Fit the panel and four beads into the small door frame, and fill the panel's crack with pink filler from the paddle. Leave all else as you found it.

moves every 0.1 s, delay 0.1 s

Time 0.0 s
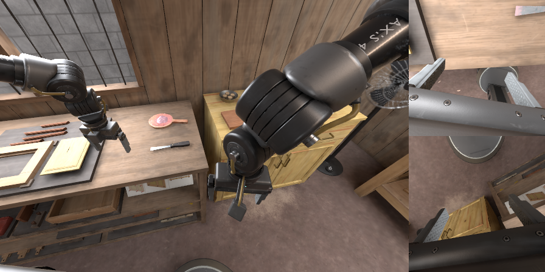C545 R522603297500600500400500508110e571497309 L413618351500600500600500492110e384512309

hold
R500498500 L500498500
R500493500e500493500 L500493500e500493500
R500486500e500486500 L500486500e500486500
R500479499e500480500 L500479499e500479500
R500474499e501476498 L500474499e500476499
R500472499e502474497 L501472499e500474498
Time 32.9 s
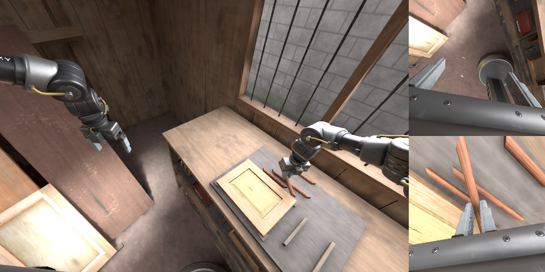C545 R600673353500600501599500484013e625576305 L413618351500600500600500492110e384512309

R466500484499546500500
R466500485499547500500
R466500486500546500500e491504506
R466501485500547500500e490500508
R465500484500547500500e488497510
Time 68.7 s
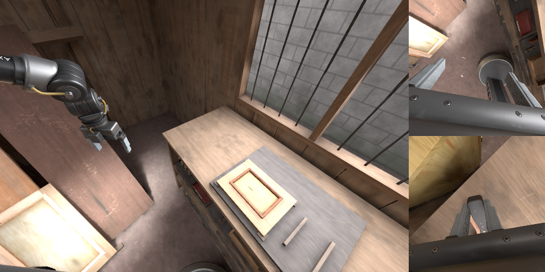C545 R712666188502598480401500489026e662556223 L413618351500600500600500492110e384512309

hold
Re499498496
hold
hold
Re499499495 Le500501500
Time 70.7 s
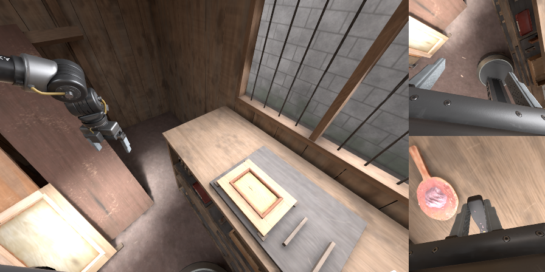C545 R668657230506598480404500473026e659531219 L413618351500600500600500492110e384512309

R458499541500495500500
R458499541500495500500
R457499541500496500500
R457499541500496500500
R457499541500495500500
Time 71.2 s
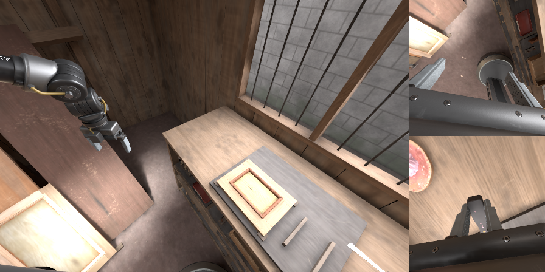C545 R647656250508598481406500465026e662544226 L413618351500600500600500492110e384512309

R459499539500495500500
R470499529
R481499519499498500500
R488500512e500516514
R488500510500498500500e499510515
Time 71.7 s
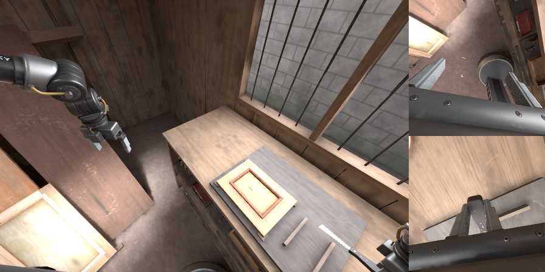C545 R634656263508598481408500460026e662561234 L413618351500600500600500492110e384512309

R488500510e499505517
R488500510e500500518
R489499511500499500500e498499521
R485499516500498501500e497499526
R474499525500497501500e492503544
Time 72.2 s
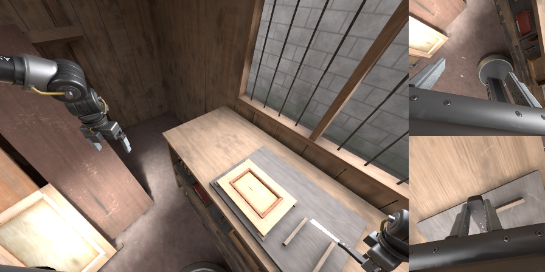C545 R628655268509598481409500458026e661564243 L413618351500600500600500492110e384512309

R465498534500496500500e487503560
R459498540500495500500e480499571
R457498541499495500500e473494574
R457499541499495500500e468488572
R457500541500495500500e462482570
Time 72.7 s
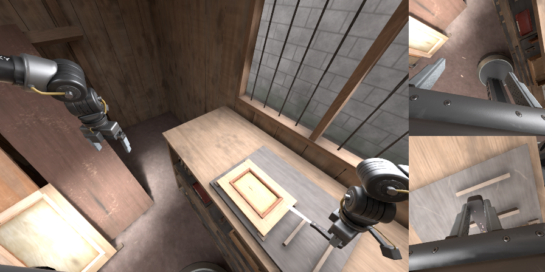C545 R608655287510598481413500451026e650562278 L413618351500600500600500492110e384512308

R458502540501495500500e456480566
R458504540501496500500e454486558
R458507540500496500500e453496550
R458509540500495501500
R460509539500495501500
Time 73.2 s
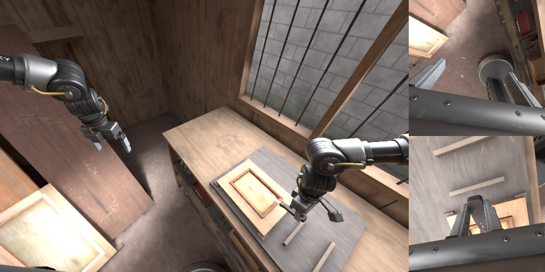C545 R588658307512598482417500444026e628557306 L413618351500600500600500492110e384512309

R466507533500496501500
R479504519
R492501507501499500500
hold
hold
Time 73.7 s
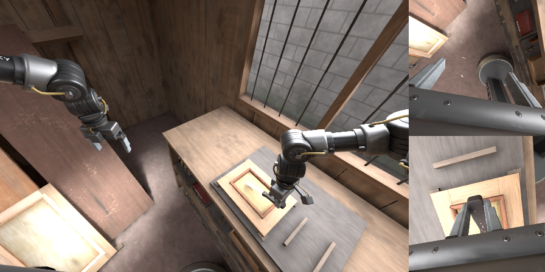C545 R579660316512598483419500441026e619559313 L413618351500600500600500492110e384512309

hold
hold
R500506501
R499511501
R500512500
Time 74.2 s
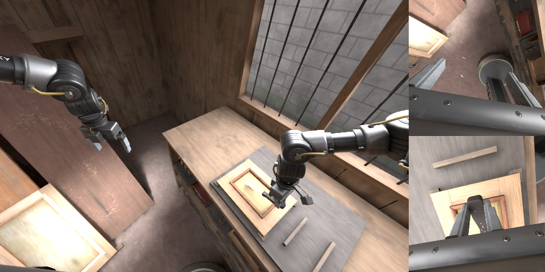C545 R579662316512598483419500441026e618561313 L413618351500600500600500492110e384512309

R501508500
R502505498
R503503495
R506501491
R510500487
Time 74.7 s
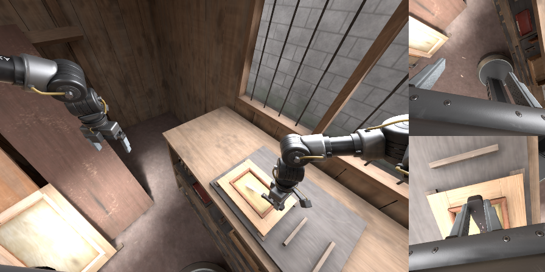C545 R579664315512598484419500441026e619563312 L413618351500600500600500492110e384512309

R512501484
R513501482
R512501482e510497493
R512500483e509498493
R511500485
